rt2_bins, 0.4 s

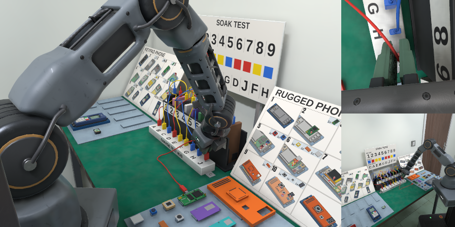R 468 -314 881, 52 13 -85, 54 -82 21, 8. Base. Camera -269 -231 1307, 92 3 -39, 3 -100 0

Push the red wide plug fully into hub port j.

0 130 126 119 128 128 128 231 128 128 128
